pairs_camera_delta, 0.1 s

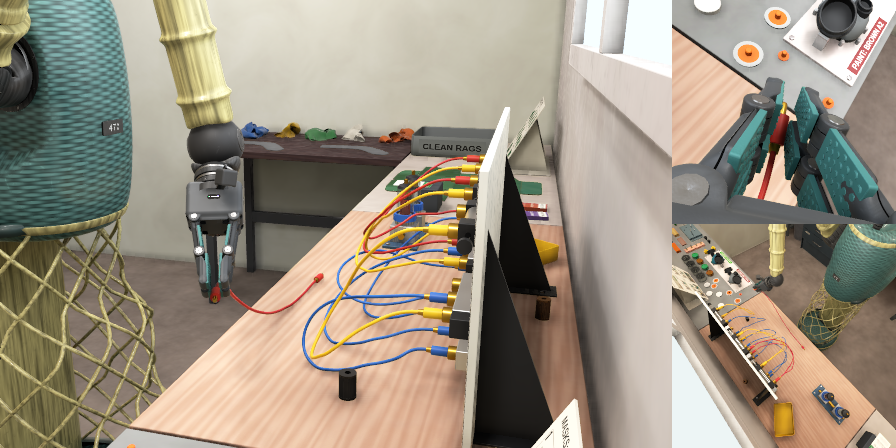R -169 77 956, 8 87 -48, -99 3 -10, 13. Camera 527, 0 -96 -27

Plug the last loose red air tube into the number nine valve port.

position x=+17 y=-45 z=-4 rotation rx=+0.1 ry=-8.8 rz=-2.0 grip=-13
